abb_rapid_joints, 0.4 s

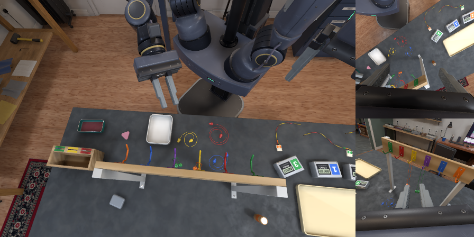R joints -31 22 1 105 74 17 66, 484 123 1178, 46 80 -39, 89 -40 22, 21. L joints -68 12 -88 58 -8 115 -23, 349 366 1317, 0 0 -100, 0 100 0, 110. Torso joints 527. Camera 599 292 1570, -23 -29 -93, -67 74 -6
T_ROB_R: MoveAbsJ [-31.4,22.2,0.7,104.7,74.0,17.0,65.5], vmax, fine, tool0;
T_ROB_R: g_MoveTo 20.8;
T_ROB_L: MoveAbsJ [-67.7,11.9,-88.0,57.7,-7.6,114.8,-23.1], vmax, fine, tool0;
T_ROB_L: g_MoveTo 110.0;
Set_torso [526.8];

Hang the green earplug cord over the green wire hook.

T_ROB_R: MoveAbsJ [-36.1,26.2,-2.3,107.0,127.2,14.4,24.1], vmax, fine, tool0;
T_ROB_L: MoveAbsJ [-64.7,12.2,-86.8,56.4,-7.1,115.3,-24.7], vmax, fine, tool0;
